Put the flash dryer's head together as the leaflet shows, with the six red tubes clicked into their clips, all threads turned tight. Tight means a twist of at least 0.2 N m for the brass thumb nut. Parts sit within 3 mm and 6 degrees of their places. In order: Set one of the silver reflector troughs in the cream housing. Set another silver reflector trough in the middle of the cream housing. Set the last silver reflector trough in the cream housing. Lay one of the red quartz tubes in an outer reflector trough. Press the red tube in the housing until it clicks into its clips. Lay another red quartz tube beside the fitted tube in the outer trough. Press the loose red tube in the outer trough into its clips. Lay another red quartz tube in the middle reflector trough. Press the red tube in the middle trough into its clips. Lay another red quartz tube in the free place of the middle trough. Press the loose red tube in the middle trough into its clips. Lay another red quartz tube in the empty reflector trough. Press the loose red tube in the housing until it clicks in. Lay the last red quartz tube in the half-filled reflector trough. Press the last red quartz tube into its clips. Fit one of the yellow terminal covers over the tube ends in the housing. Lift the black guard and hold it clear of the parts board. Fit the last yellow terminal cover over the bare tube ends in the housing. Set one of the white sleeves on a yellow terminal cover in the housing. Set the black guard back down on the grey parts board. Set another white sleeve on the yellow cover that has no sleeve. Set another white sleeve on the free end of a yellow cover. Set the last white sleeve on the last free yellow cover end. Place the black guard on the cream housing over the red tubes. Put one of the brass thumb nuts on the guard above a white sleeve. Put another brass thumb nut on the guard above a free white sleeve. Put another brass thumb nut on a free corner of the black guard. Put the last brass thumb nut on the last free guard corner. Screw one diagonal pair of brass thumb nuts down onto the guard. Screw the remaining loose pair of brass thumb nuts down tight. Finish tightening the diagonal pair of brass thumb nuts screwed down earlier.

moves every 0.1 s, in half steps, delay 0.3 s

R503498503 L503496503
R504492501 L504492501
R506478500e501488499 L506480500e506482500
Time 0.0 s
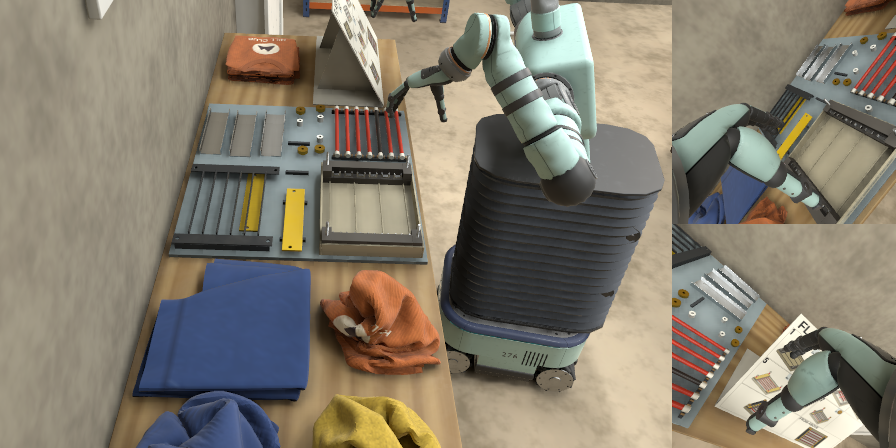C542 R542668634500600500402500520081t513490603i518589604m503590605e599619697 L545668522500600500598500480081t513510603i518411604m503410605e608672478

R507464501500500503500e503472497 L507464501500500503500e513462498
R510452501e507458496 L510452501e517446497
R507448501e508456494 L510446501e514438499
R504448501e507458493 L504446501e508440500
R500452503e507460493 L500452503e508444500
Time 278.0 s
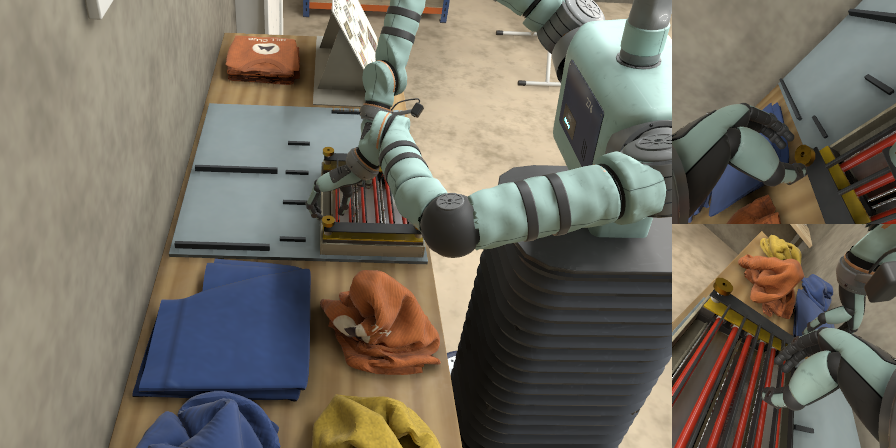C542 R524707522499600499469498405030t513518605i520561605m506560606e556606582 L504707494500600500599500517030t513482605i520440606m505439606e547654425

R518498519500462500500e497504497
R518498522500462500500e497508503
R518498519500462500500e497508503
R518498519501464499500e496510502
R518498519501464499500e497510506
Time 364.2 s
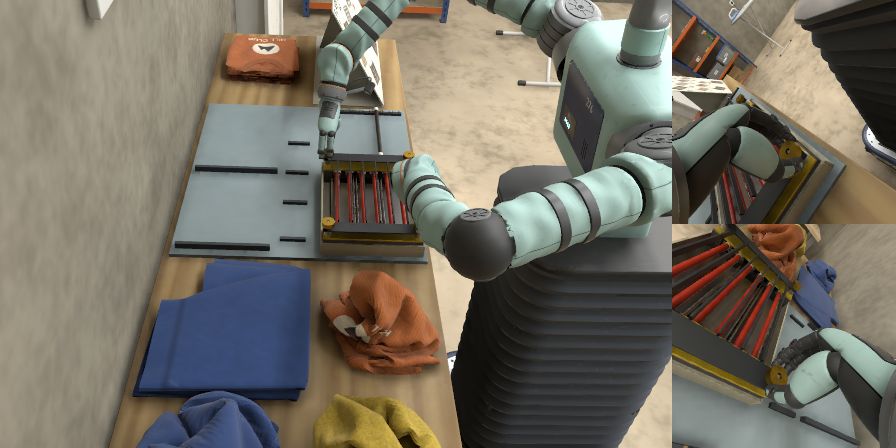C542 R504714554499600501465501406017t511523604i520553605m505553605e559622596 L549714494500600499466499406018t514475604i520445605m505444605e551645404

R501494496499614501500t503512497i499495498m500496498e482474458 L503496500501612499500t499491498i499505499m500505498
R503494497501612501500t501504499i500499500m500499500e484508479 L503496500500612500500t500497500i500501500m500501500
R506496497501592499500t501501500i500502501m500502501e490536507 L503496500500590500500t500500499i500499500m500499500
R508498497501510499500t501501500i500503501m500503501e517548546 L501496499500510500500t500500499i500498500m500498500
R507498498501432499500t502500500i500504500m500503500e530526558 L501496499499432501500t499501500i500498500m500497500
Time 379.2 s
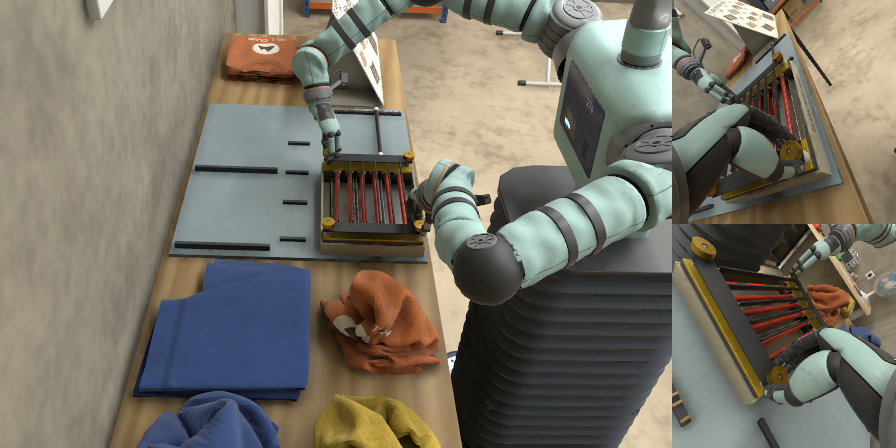C542 R504714554499600500533500406021t512522605i520557606m505555606e552629587 L549714494501600501533500406022t513477605i520444606m506442605e554651400

R503498500500530500500t502522493i499488496m500492496 L501498501500528500500t501485495i499509497m500504498
R503498500500536500500m500491496 L503498500500536500500i498510497m500503499
R504496498500538500500t505521493m499491496 L503496500500538500500t500483495i498511497m500504499
R504496498501538501500t506521493m499490496 L501496501500538500500t500481494i498513497m500505499
R504496498500538503500t507521493 L501498501500540500500i499513496
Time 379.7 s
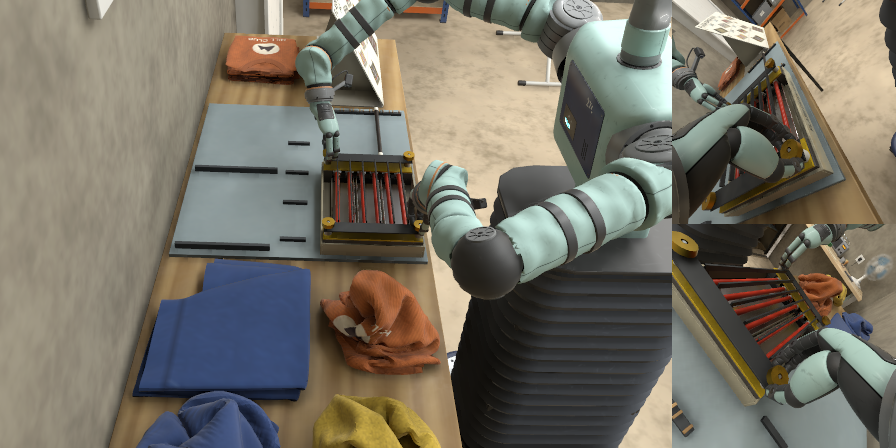C542 R504715554500600500519500402019t510523604i521555606m506554605e553628589 L548715494501600500519500402017t514476604i520445605m505447604e553649400

R503496497499540501500 L503498500500540500500t497481493
R503496497500540500500t510521493i498492497 L506498500500540500500
R501496499500538500500 L506498500500540500500
R499496499500538500500i498494498m499488495 L503498500500540500500
R499496499500528500500 L503498500500528500500t494481493
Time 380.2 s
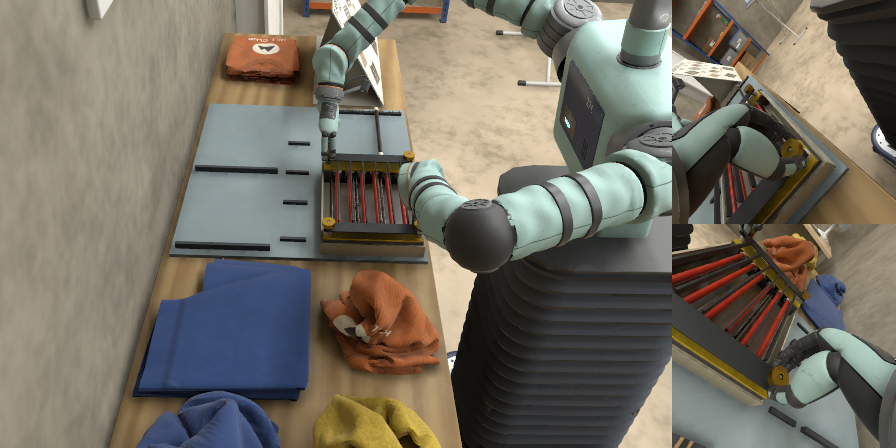C542 R504715554500600500482500402018t509523604i521552605m506555606e558624595 L548715494501600500483500401017t517475604i520444606m505448604e550641405

hold
L504498498500504500500
Rt509522492m498486494 Lt492482493i497514495
hold
Rt509519494i498495499m498488495 Lt496484495i498512497
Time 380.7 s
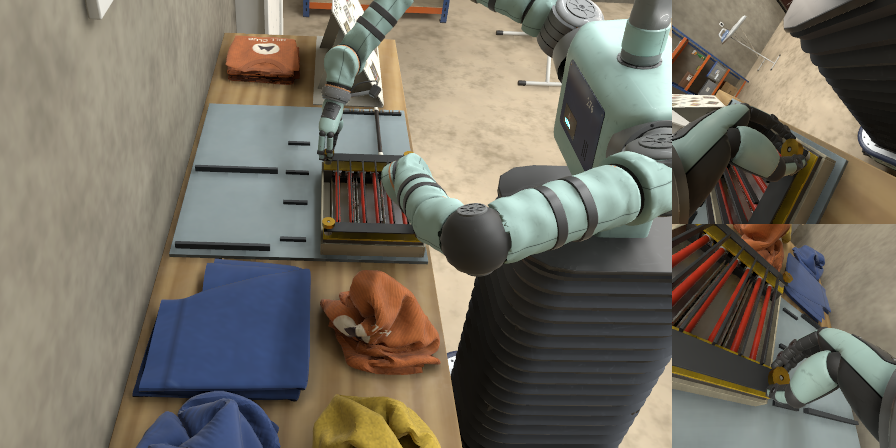C542 R504715553500600500461500408017t510524604i520551605m506556606e560621597 L548715494501600500462501408016t518475604i521444606m504449604e550645407

Rt504509498i499498499m500494498 L503496500t497492498i499505499m501502499
Rt499500500i500500499m501500500 Lt501500500i501500500m501500500
R499496499501500501500t499499500i500501500m501501500 L503496500499500501500t500501500i500499500m500499500
R500494500501498501500t500499500i500501500m500502500 L501496499499498501500t500501500i500498500m500498500
R500496500500474500500t500499500i500502500m500503500 L503498497500474500500t499502500i500498500m500497500
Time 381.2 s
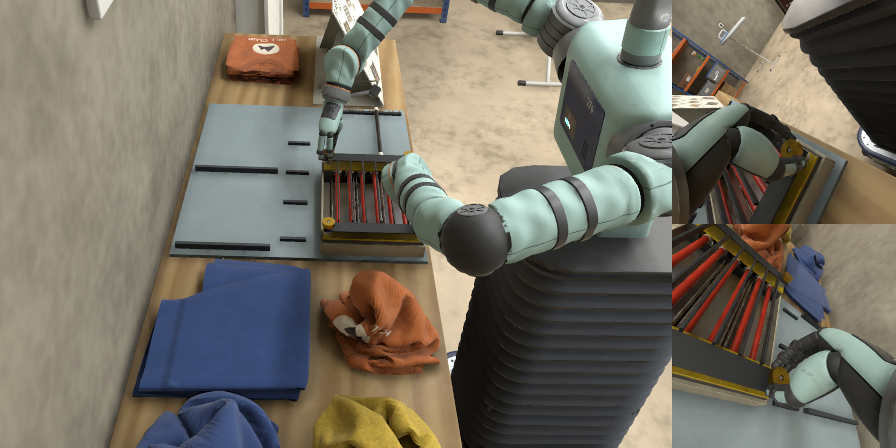C542 R504715553500600500461500408018t510523604i520552605m506556606e560621597 L548715494501600500461501408017t517476604i521444606m504448604e550645407

R500496500500442500500t500497500i500503500m500505500 L501498496499442501500t499503500i500496500m500496500
R501496499500422500500t501496500i500506500m500503500 L503498497499424501500i500496499m500496500e506486481
R503498500501418499500t502497499 L506498497500420500500e517542470
R503498500501422499500t503506500i499498501m499495500 L503496497503422500500t495497500i499505500m501501501
R503496497500452500500i499496500m499493499 L499496499504450501500t495495500i499505500m501502501
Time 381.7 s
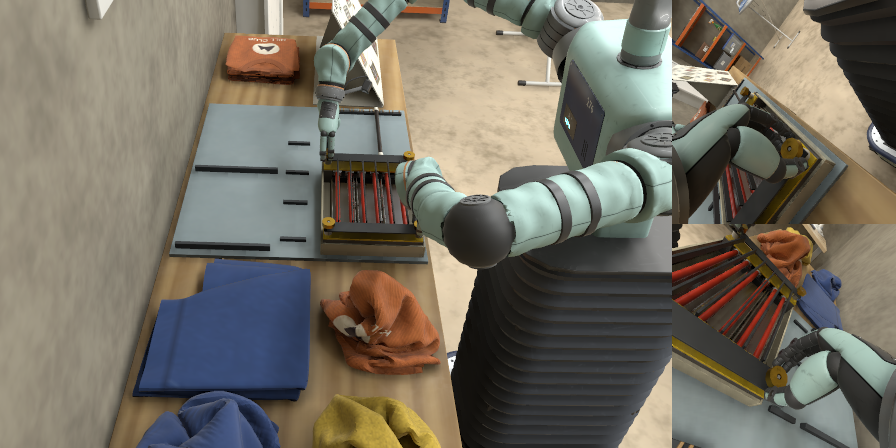C542 R504714554499600500489500401026t510519605i521556605m506560606e558623595 L548714493500600499489499401024t517479604i521440606m504444604e550640406

R503498497t501505500i500495500m499493499 L500498500501482501500i499505500m501503501
Rt501500500i500494500m500494500 Lt499500500i499506500m500504501
Ri500499500m500497500 Lt500496499i499503500m500501500
Rt501508498i499496498m500497498 Lt501487496i499506498m499504498
R503500500501506501500t501509498 L501500499500504500500t502478493i498509497m499507496
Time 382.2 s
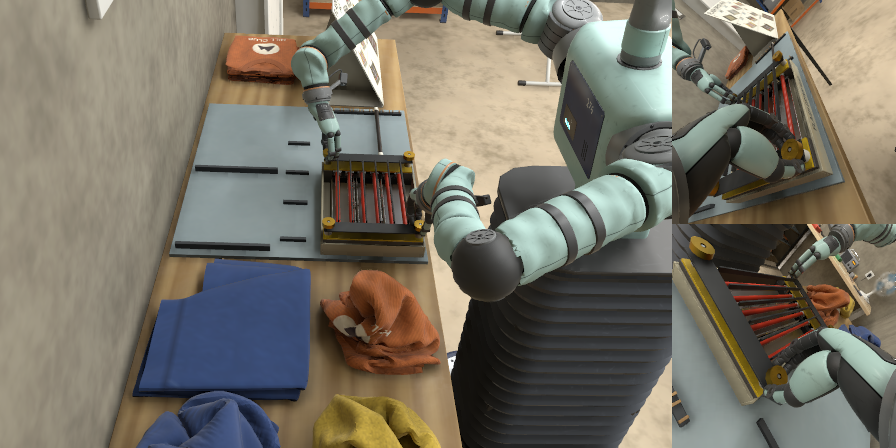C542 R504714554500600500533500406021t512521605i520555606m505554606e552630587 L549714493500600500533500406021t513478605i521443606m506445605e553650401

R503498500501518501500t501511498i499494499m500496498 L500498500500518500500t502478492i498510497m499508496
R503498500500532500500t501511498m500495499 L501498501500532500500i498511497m500509497
R503498500500538500500t501512497i500494499 L501498501500538500500m500508497
R503498500500538500500t503513497m499494498 L501498501500538500500
R503498500500538500500t504514496i499494498 L501498501500538500500t500483495i499510497m500506498
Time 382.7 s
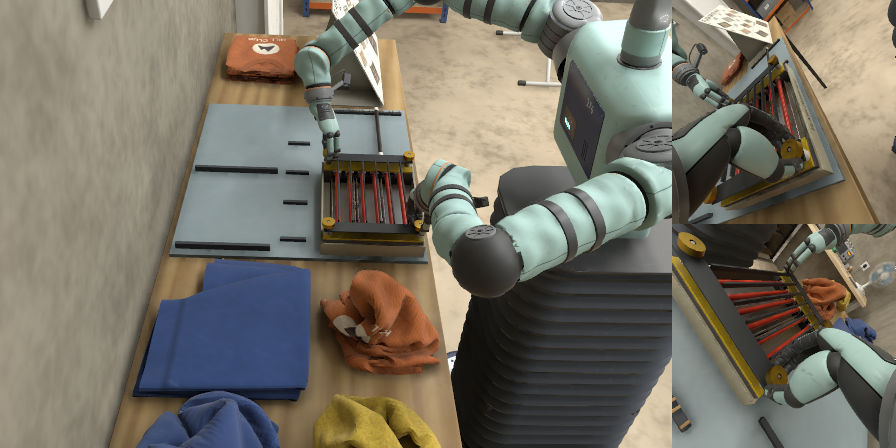C542 R504715554499600501524501403019t512522604i520554605m506553605e553629588 L548715493500600500524500403018t513475604i520444605m505447604e553648401

R503496500500538500500t506515496m499493497 L504496501500538500500t499485496i500509498m500504499
R503496500499538501500 L504496501500538500500t498483494i500510497
R504498498499540501500t508517495i498494498m500491496 L504498501500540500500t498481493i499511497m500505498
R503496497500540500500 L506498500500540500500t498480493i499513496
R501496499500536500500t511519494i498493498m500488495 L506498500500538500500
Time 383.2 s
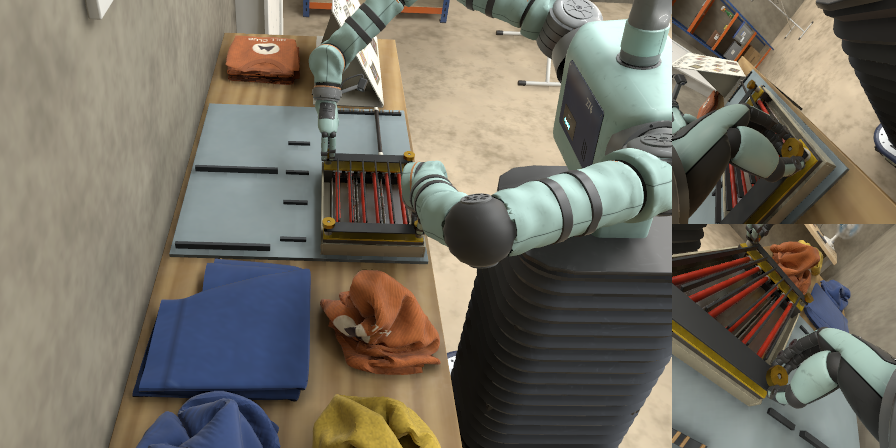C542 R504715554500600501488500401018t508523604i520553605m505554606e557625594 L548715494501600500489500401016t516475604i520443606m505449604e550639405

R503496500500522500500 L504498498500524500500t496481493
Rt514521493i498492497m499487494
hold
R501496499501502501500t515522493i498491497m498485494 Lt494481493m501502499
hold
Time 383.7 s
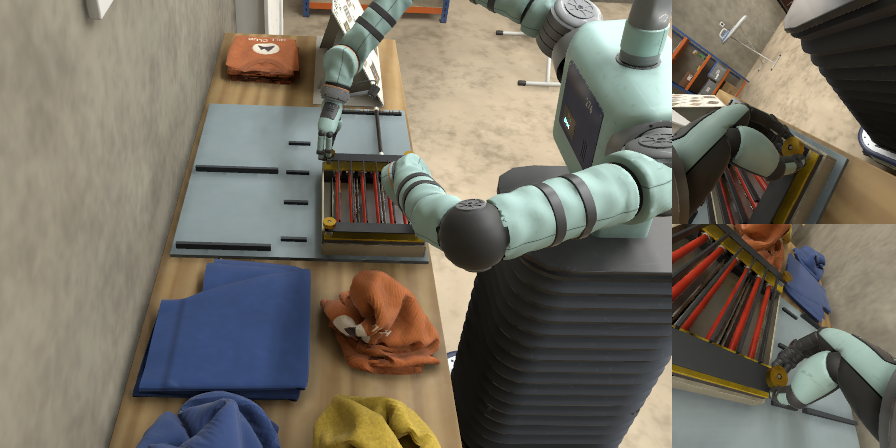C542 R504715554500600500461500408018t506524604i520553605m507555606e560622598 L548715494501600501462501408015t518474604i520442606m505450604e549643407

Lt493481493
Rt514523492i498489497m499491496
Rt511517495i498492498m500494497 Lt496486495i499511497m500502499
R506496497t503506499i499497499m500498499 L504496498t498495499i500504499m500501500
R506496497500500500500t499499500i499500500m500501500 Lt500501500i500499500m500499500
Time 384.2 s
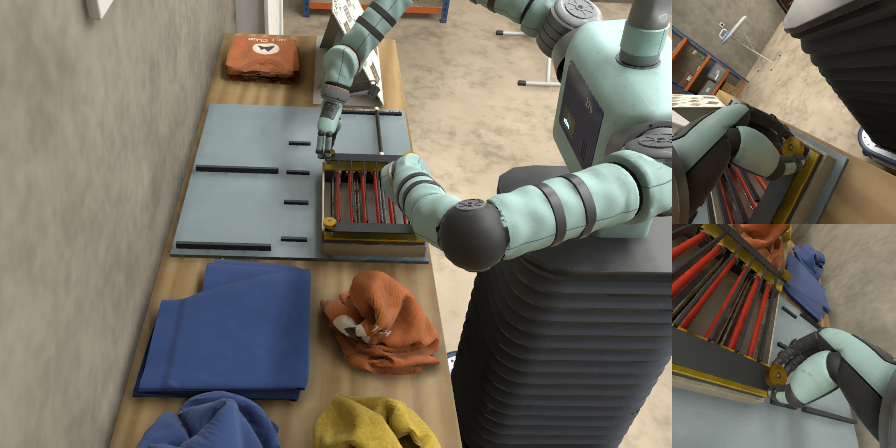C542 R503715554499600500461500408016t509524604i521553605m505551605e560621597 L548715494501600501462501408015t517474604i520442606m505450604e549643407

Rt499499500i500501500m500501500 Lt500501500i500498500
R504496496500494500500t500498500i500502500m500502500 L506496497499494501500t500502500i500498500m500498500
R504496498500468500500t501498500i500503500m500502500 L504496498499466501500t500502500i500498500m500497500
R504496498500438500500t502495500i500505500m501507500e476526475 L503498497499438501500t499505500i500496500m500494500e501462493
R503496500500426500500t504496500i499504500 L504498496500426500500t497504500i500499500m500492501
R501496499500424500500t504498500 L506498497500426500500t496503500i499501500m500494501
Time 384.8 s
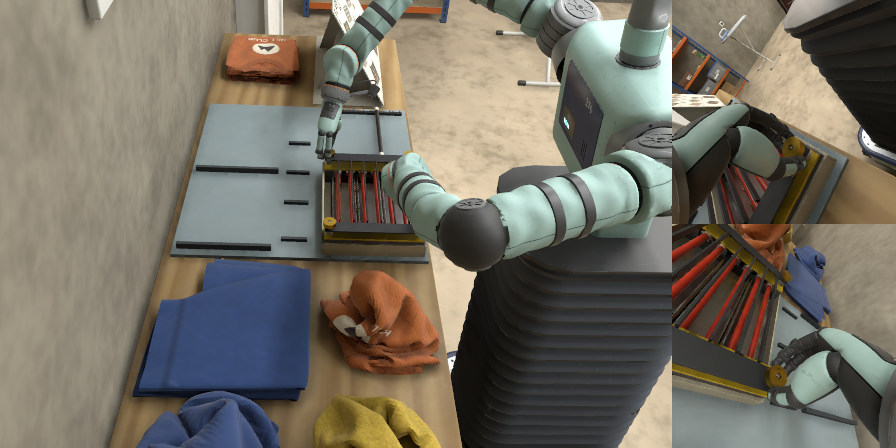C542 R504714554500600500466500406021t507521604i521555606m505554605e560623597 L548714494501600500467500406020t518477604i521440606m505448604e549641407

R501498499501424499500t503500500 L503498497500424500500
R501496499501428499500t502505500i500496500m500497500 L500496497501426501500t497497500i500505500m500502501
R501496499500456500500t501506500i500494500m500495500 L499498499503454503500t498495500i500507500m500504501
R501500499i500494500m500495500 Lt499495500i500507499m499504500
Rt500505500m500495500 Lt500495500m500504501
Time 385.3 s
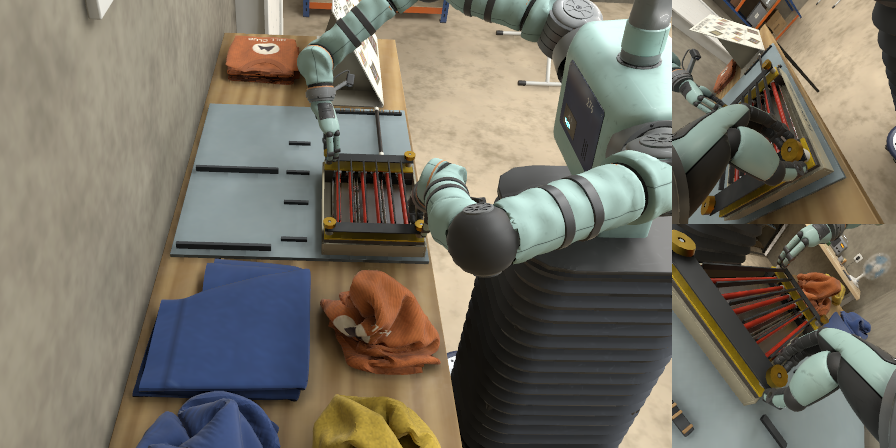C542 R504714554499600500528500404030t511518604i520560606m506560605e553629588 L549715494501600499527499404029t514481604i520439606m505440605e551644403

Rt500499500i500499500m500495500 Lt500501500i500502500m500504501
Rt500501499i500497499m500499499 Li500501500m500504501
R503500500503506500500t501509498i499493498m500496498 L499500499499504499500t500497499i499503499m500500499
R503500500501518501500t502518495i498490497m499493497 L501500499500518500500t501488497i499506498m500503498
R503498500500532500500t502523493i498488496m499490496 L501500499500532500500t501480494i498510497m500506497
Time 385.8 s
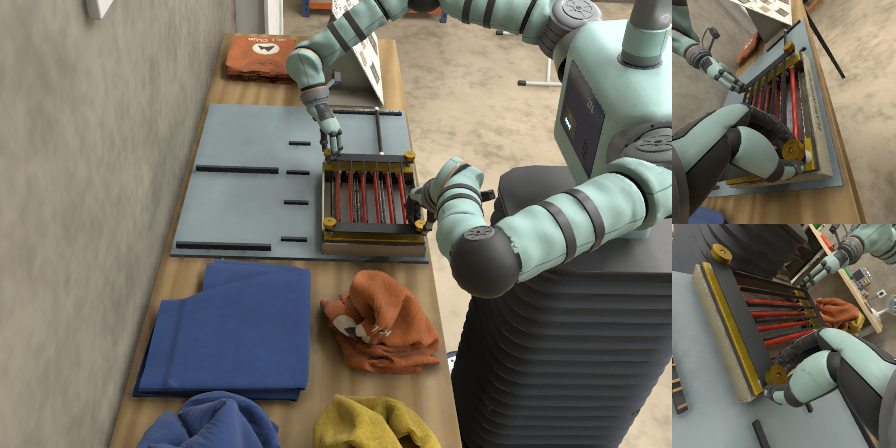C542 R504714554500600500546500411021t512522605i520556606m506555606e551632584 L549714494500600501546501411020t513478605i521444606m505447606e553650402

R501498499500538500500 L500498500500538500500t502476492i498513496m499509496
R501498499500540500500m500490496 L501498501500538500500
R501498499499540501500t505521493 L504498501500538500500t501486496i499511497m500503499
R501498499499540501500 L506498500500540500500t502485495i499513496
R501498499500540500500 L504498501499540499500t502482494i499514496m500502500e487458529
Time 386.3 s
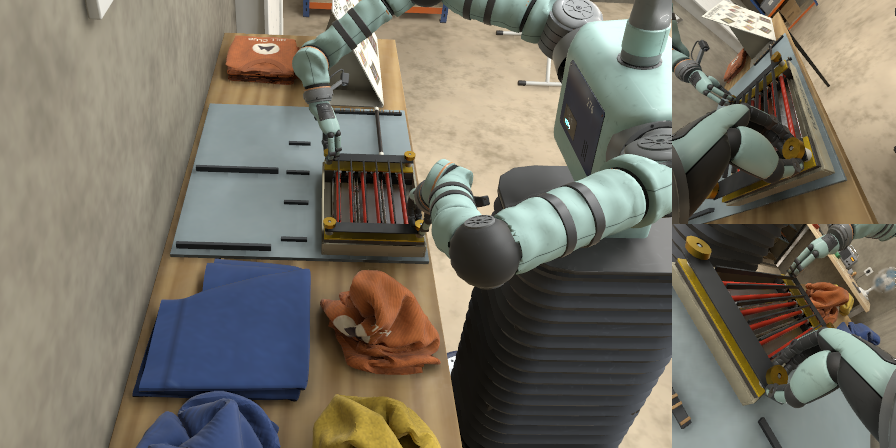C542 R504714554500600501528501404017t511524604i521553605m505554605e553629588 L548715493500600500527500404015t513475604i520444606m505451604e552644402

R501498499501540501500t509521493i497489497 L504498501499538499500t501480493i498515495m500503499
R503498497501540501500 L506498500500538500500m500502499
R504496498499538501500 L507498498500538500500t499479492i498517495m500502499
R504496498499524501500 L507498498500524500500m500501500
Rt512520493i498489496 L508498500500510500500t497480492i499515495
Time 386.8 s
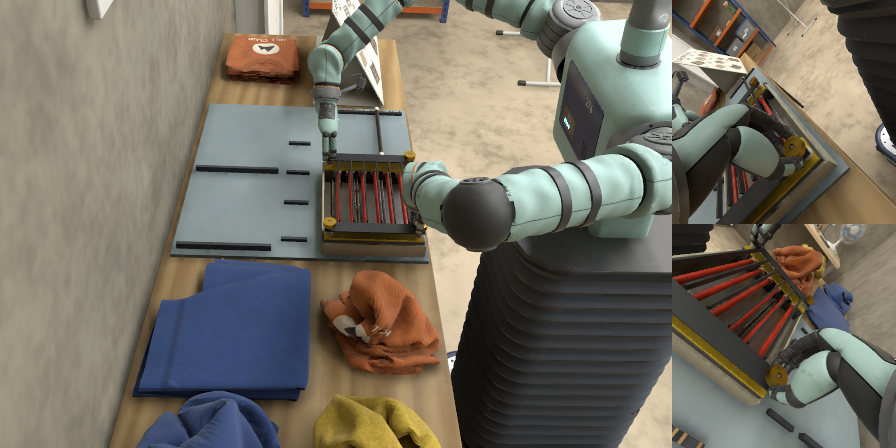C542 R504715554500600501491501400016t508525604i521553605m506552604e558625595 L548715494501600500491500400013t515474604i520443606m505454603e549634408

hold
Rt514521492 Lt496480493i498517495
hold
Rt511516495i498492497m499494497 Lt496485495i499514496
Rt503505499i499497499m500498499 L507496498t499495498i500504499
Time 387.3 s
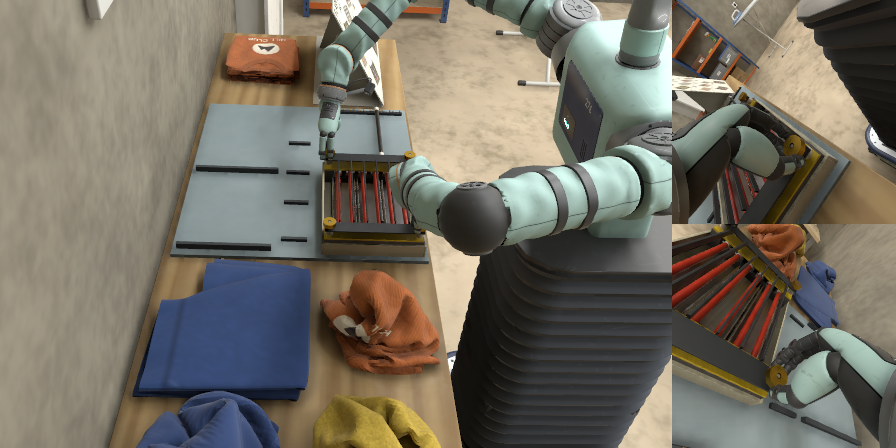C542 R504715554499600500474500403015t507525604i521552605m506552604e560623597 L548715494501600501474501403012t516474604i520443606m505455603e549637408

R506494497500500500500t499499500i500501500m500501500 L507496498500500500500t501500500i500499500m500499500
Rt500499500m500501500 Lt500501500i500498500m500498500
R504496498500496500500t501498500i500502500m500502500 L507496498499496501500t500501500i500498500m500497500
R503496500500474500500t501498500i500502500m500502500 L507498498499474501500t500502499i500498499m500497500e496462513
R503496500500452500500t502495500i500506500m500505500 L507498498499452499500t499505500i500495500m500491501e496456516
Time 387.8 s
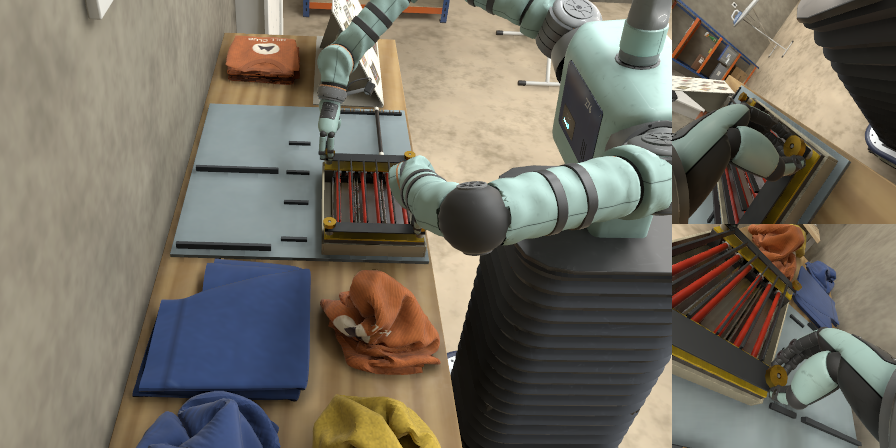C542 R504714554499600500474500403017t506524604i521553605m506553605e560623597 L548715494501600501475501403014t516475604i519442606m504455603e549637408

R503496500500442500500t504496500i499505500m500505500 L510496498500444497500t498506500i500496500m501485502e506514481
R501498499501430499500t505498501 L510498498499432499500t497504500i500499500m501484502e518582451
R500496497503416500500t505501501i499498500m500500501 L503498497499414501500t497498500i501503499m502493501e521602460
R501498496500436500500t503505501i500495500m500496501 L496496496503432503500t498494500i501507499m501497501
R501498499500474500500t502506500i500495500 L494498497503468503500t499495500m499499501
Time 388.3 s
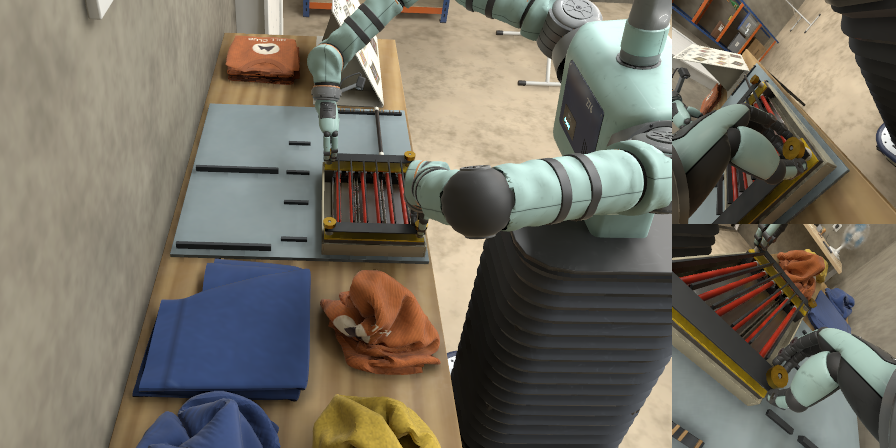C542 R504714554499600500511500401028t509518604i521559605m506559605e555629591 L549715494502600499510499400028t515480604i519436606m505443604e550639405

R501500501t501506500i500495500m500494500 L496500499500492503500t500495500i500505500m498498501
Rt501500500i500497500m500494500 Lt499500500i499500500m498499501
Rt500502499i500499499m500498499 Lt501492498i499503500m499503500
R501500499501502499500t501511497i499495498m499496497 L494502497500500500500t502483494i499506498m499506498
R501500499500514500500t502519494i499492497m499492496 L494500497500512500500t502479492i499509497m499507497
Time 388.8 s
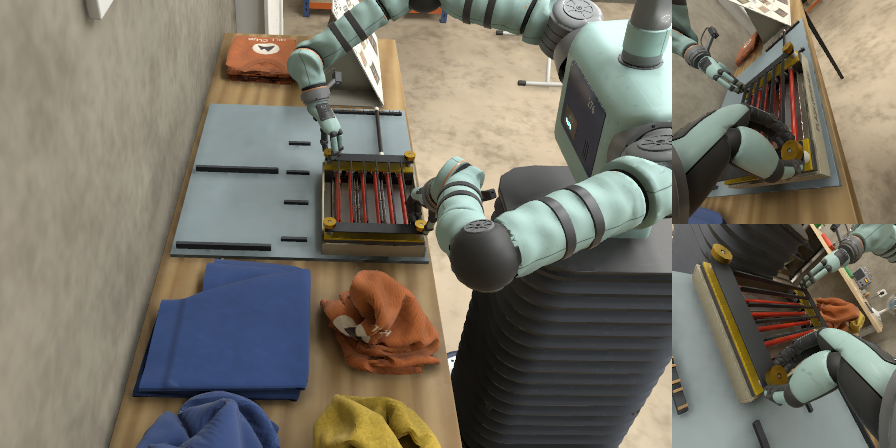C542 R504714554499600500546500411021t512522605i520555606m506555606e551632585 L550714494501600500545500411022t513477605i520443605m507441604e552648402

R503498500500528500500t503523492i498489497m499490496 L497500500500526500500i499510497m499504499
R501498501500536500500e512484519 L497498503499536501500t500481493i498512497m499504499
R501498499500540500500 L497498503499538501500m500503500
R500498497499540501500 L499498501500538500500t498480493
R499498499499540501500i499492498 L499498501500540500500t496480493i499512497
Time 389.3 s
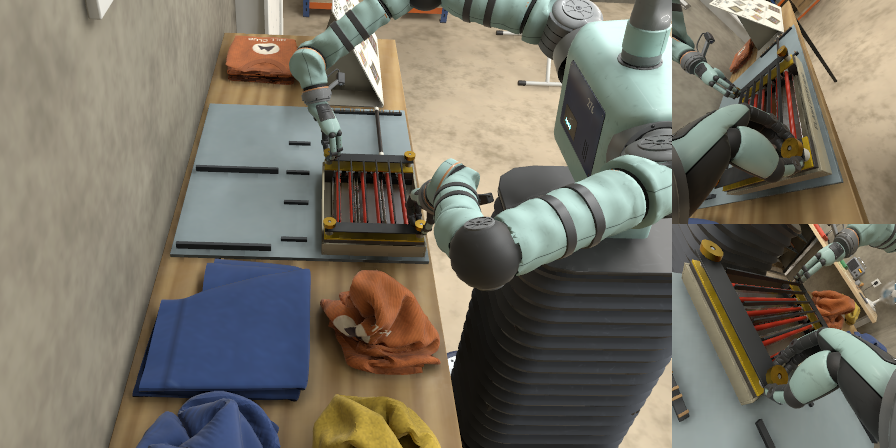C542 R504715554500600501536501407018t512523604i520553605m505554605e552631587 L549715493501600500536500407018t515474604i520442605m505446603e552645402

R499498499500538500500 L500500503500540500500
R499498499501538501500 L499500501500540500500
R499498499501540501500t510521493i497492497 L496498502501540501500t493481493i499511497
R499498499499540501500 L497498503501538501500
R497498497499528501500 L500498503500528500500t491481492
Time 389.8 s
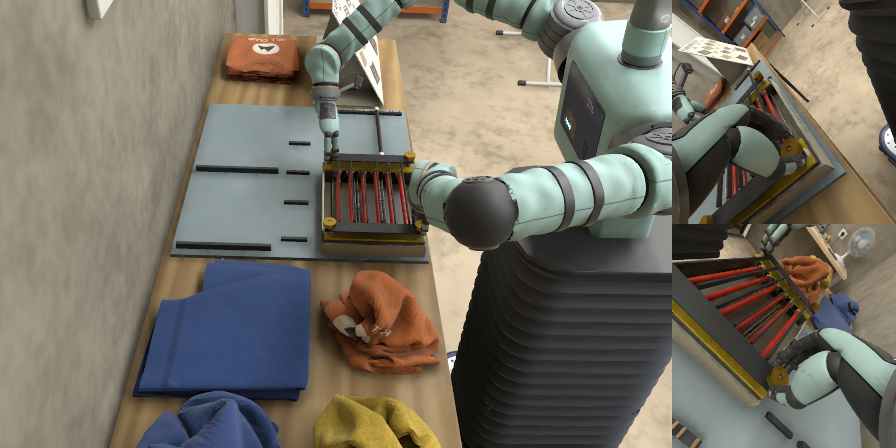C542 R504714554500600500501500400016t508524604i521552605m505554605e556626593 L549715493501600500501500400017t518474604i520443605m505446604e549632408

R500498497500512500500t512521493i497491497 L503498500500514500500
R504496498
hold
hold
Rt511519494m500494497 Lt497484495
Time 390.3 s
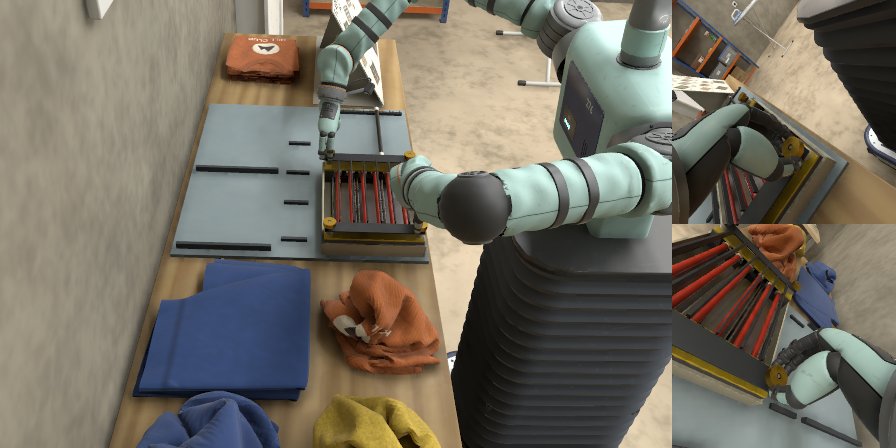C542 R504715554500600500474500403016t508524604i520552605m505552604e559623597 L548714494501600500474501403016t513473604i520442605m505447604e548634410

Rt505509498i499496499m500497499 L501496501500500500500t499493498i499505499m500501500
Rt499500500i500501500m500501500 Lt501500500i500499500m500499500
Rt500499500 L501496501499496501500t500501500
Rt501498500i500502500m500501500 L503498500499480501500t499501500i500498500m500498500
Rt501498500i500502500m500502500 L501498499499462501500t499501500i500498500m500497500
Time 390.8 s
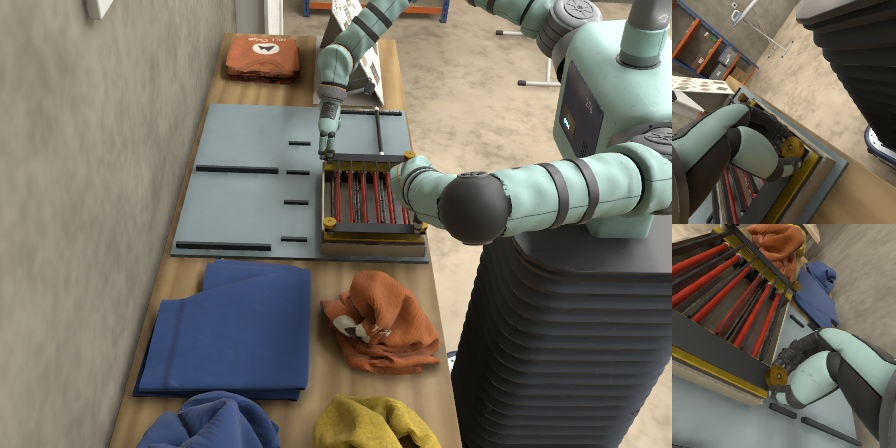C542 R504715554500600500474500403016t508524604i520553605m505552605e559623597 L548714494501600501475501403016t512474604i520442605m505447604e548634409

Rt501497500i500504500m500504500 L506498497500456500500t499502500i500497500m500497500e500476508
Rt504493500i500507500m500509500 L510498498501452499500i500498500e511556456
Rt504495500 L506498497500434500500i500501500e520610434
Rt504498501 L500498494500416500500i500503500m500500502
L497496497501438501500t501500501i500506500m500502502
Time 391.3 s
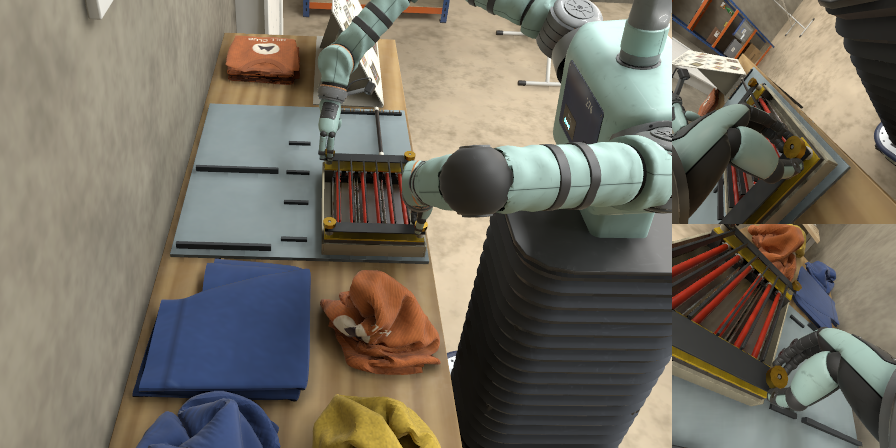C542 R504715554500600500474500403023t507520604i520556605m505555605e559623597 L548714494501600500498500400022t512476604i520439606m505444604e548627412

L496498499i500506500m499497502
Rt501500500 Lt501501500i500506499
Lt501496499i500502499m500501500
Lt501488497i499505499m500505499
L501500499500504500500t502480494i499508498m500508498
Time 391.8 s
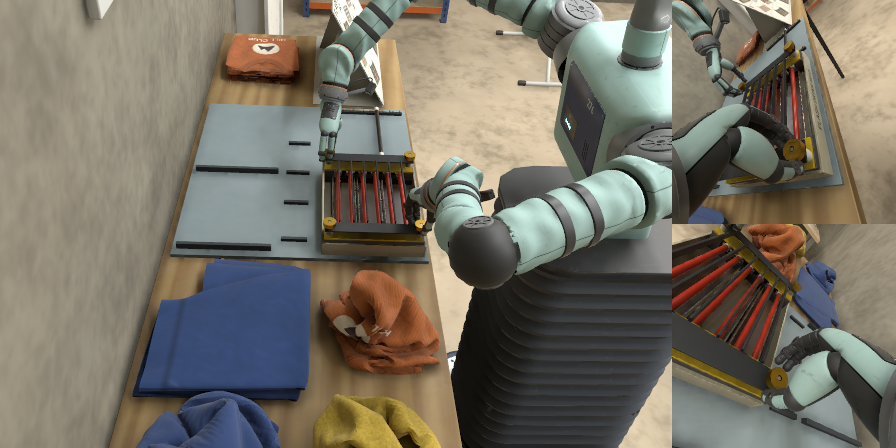C542 R504714554499600500474500403033t512516605i520562605m505563605e559623597 L548714493501600500546500411022t512478605i520444606m505445605e552646402

L503500500500516500500t502478493i498511497m500508497
L501498501500530500500i498512496m500507497
L501498501500538500500t503480493i498513496
L504500501500540500500t504484494m500504498
L506498503500540500500t504487496i499512497m500501500
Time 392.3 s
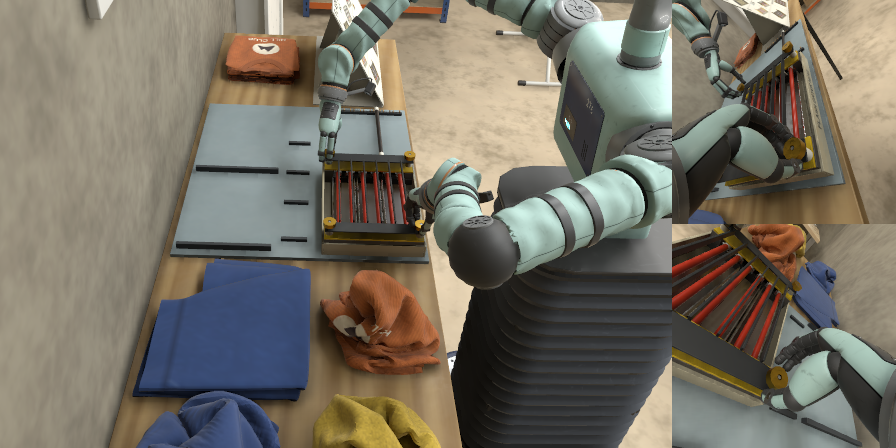C542 R504714553500600500474500403034t512516605i520562605m505563605e559623597 L548714493501600501541500409015t512475604i520444605m505451603e552645402

L507498501500540500500t503485495i499513496m500501500
L508498500500540500500t502482494i499514496m500502500
L507498501499538501500t501481493i499515495e489454544
L507498501499538501500
L508498500500538500500
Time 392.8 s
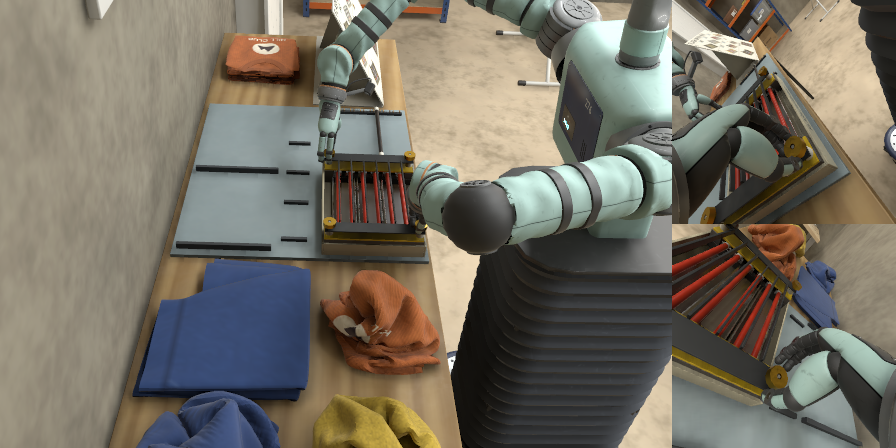C542 R504715554500600500474500403034t512516605i520562605m505563605e559623597 L548715494501600501506501400012t513473604i519444606m505453603e549633407

L510498498500526497500t501482494i499514496m499502499
hold
Lt499483494i500514496m500501499
hold
hold
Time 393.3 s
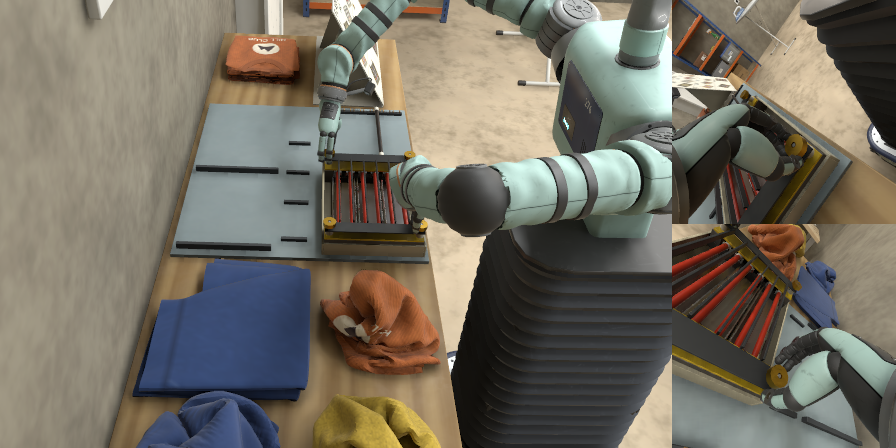C542 R504715554500600500474500403034t512516605i520562605m505563605e559623597 L547714494500600501475501403011t515473604i519443606m505455602e548632411

Lt498483493i499516495
hold
hold
hold
Lt500490497i499509498
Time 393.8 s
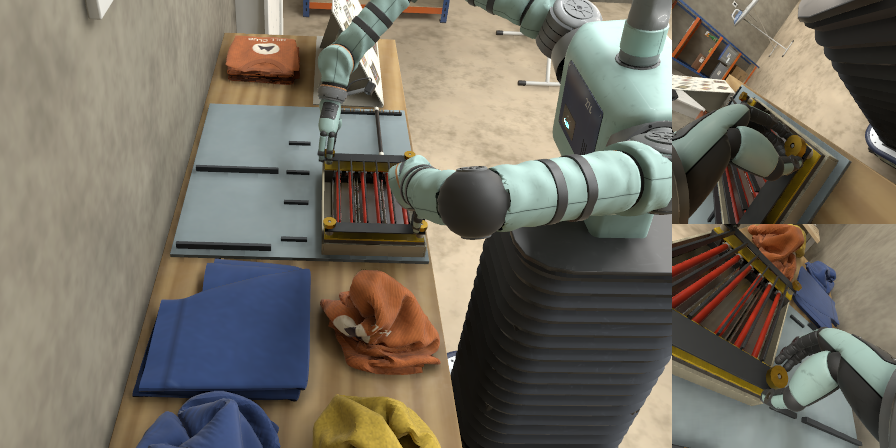C542 R504715554500600500474500403034t512516605i520562605m505563605e560623597 L548714494501600500475501403011t513473604i520443606m505456601e548632410

L507496498t500499500i500501500
L507496498500500500500t500501500i500499500m500499500
L507498498500496500500t500501500i500499500m500498500
L507498498499484501500t500502499i500498499m500497500
L507498498499470501500t500502500i500498500m500496501
R504496498 L508496497499464499500t500506500i500495499m500488502e498444531
L510496498500462497500i500497500m501484504e503502491
L510498498500460500500i500500499m501484503e508566450
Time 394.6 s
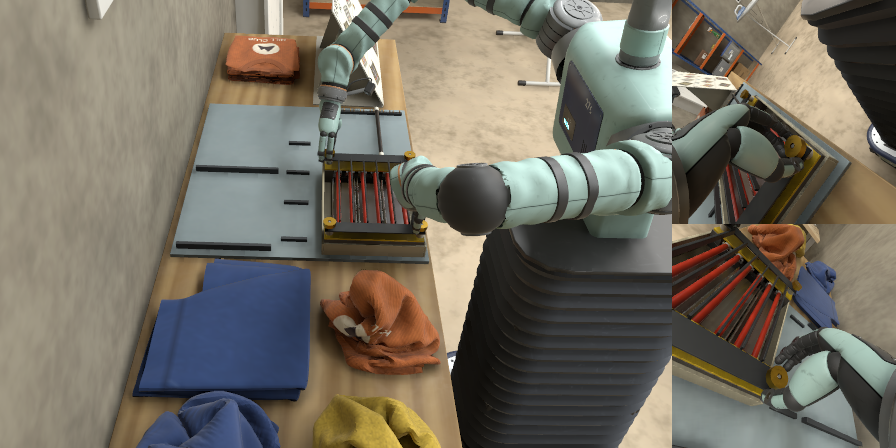C542 R504715554500600500474500403034t512516605i520562605m505563605e559623597 L548715494500600500480500402015t513475604i520440606m505455601e548630412

L504500496499440501500i500503500m500492502e516604436
L500498494500420500500t500498501m500501501
L497496497501440501500t500495500i500505500
Li500505500m499505500
Lt499495500i500505500m498504500
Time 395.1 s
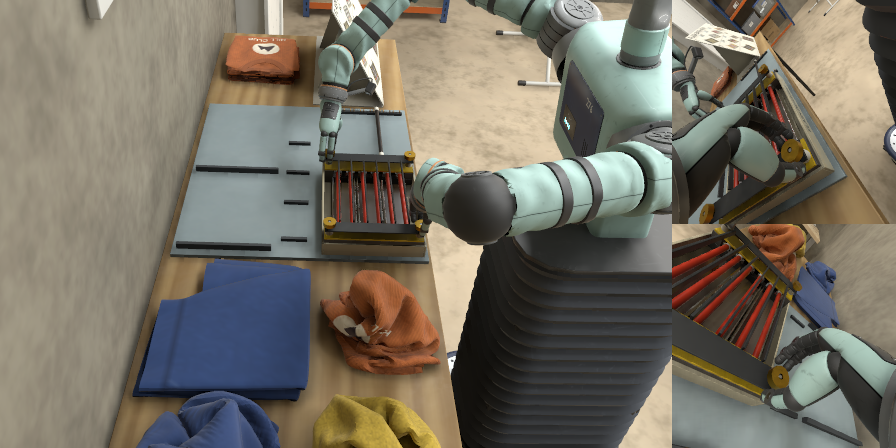C542 R504715554500600500474500403034t512516605i520562605m505563605e559623597 L549715494501600499521499402031t513481604i520438605m506437605e549636406

L494502497t499501500i500505500m499505500
L496502496500500500500i500505500m499504501
L501500499500504500500i499500500m500503501
L504498498500516500500m500504501
L504498498500530500500m500505500
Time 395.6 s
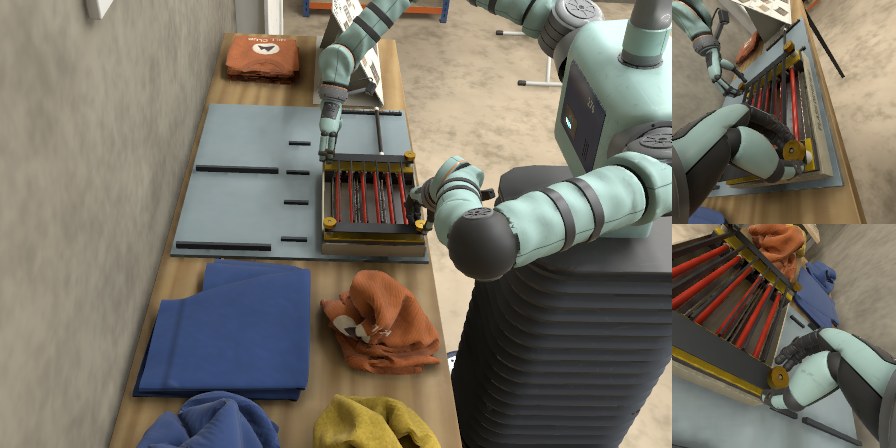C542 R504715554500600500474500403034t512516605i520562605m505563605e559623597 L548714494500600500546500411020t513478605i520445606m506446604e551644403

L503500500500538500500m500505500
L503500500500538500500t501493499i500505499m500502499
L504500498500538500500t501486497i500508498m499504498
L507500498499540499500t502479493i499512496m499507495
L508498500500540497500i498513496m499508496
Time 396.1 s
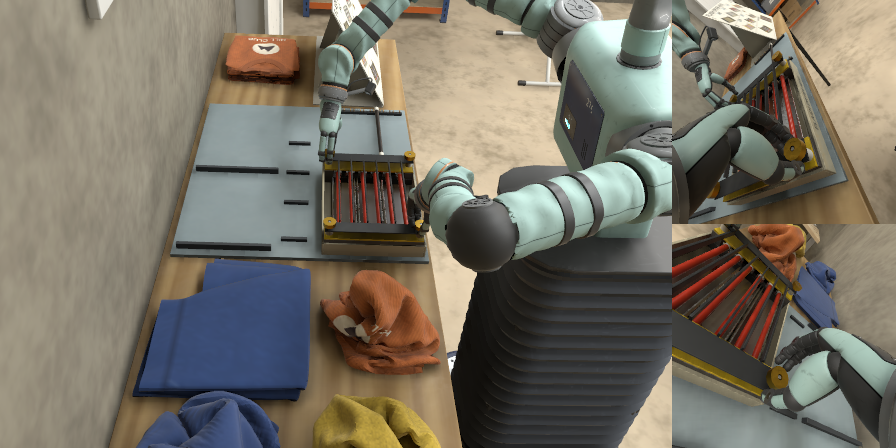C542 R504714554499600500474500403034t512516605i520562605m505563605e559623597 L548714494500600500527500404018t512479604i520444606m505452605e550639404

L504498498500536500500m500506497e491442557
L506496500500536503500t502483494i499515495m500506497
L508496500500538500500t501483494i499516495m500502499
L508498497500526497500m500500501
L508498497500512500500
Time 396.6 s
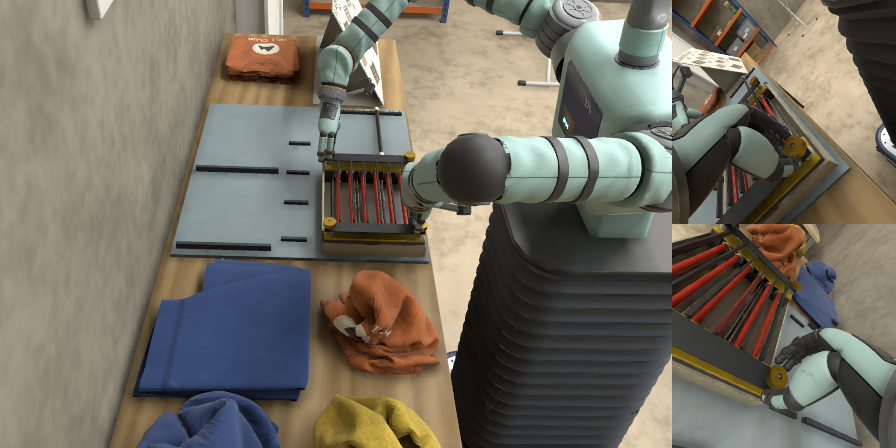C542 R504715554500600500474500403034t512516605i520562605m505563605e559623597 L547715494501600500492500400010t513473603i519444606m504457602e547622416

hold
Lt499483494i498519494
L504496498500500500500
hold
L504498498
